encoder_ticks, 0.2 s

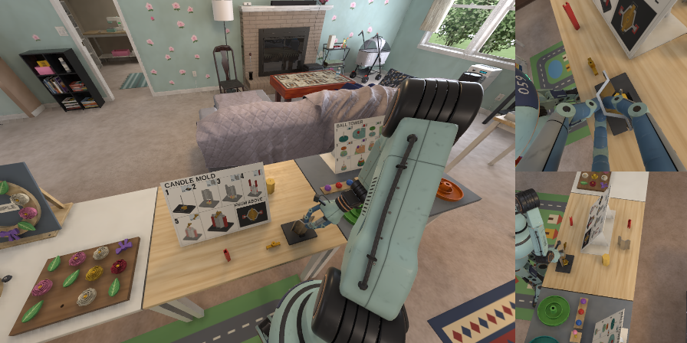R joints 61 37 126 45 53 -32, 234 -192 122, 25 60 -76, 40 -78 -48, 0, tips 0 -6 145, 9 6 146, -6 2 146. Torso joints 309. Base. Camera 39 168 784, 60 -36 -71, -52 -86 0
2741,2473,3485,2565,2650,1683,0,0,-6,145,9,6,146,-6,2,146,309,0,0,2048

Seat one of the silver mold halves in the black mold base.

2740,2480,3483,2570,2646,1678,27,0,15,130,-20,-12,122,22,-14,121,309,0,0,2048
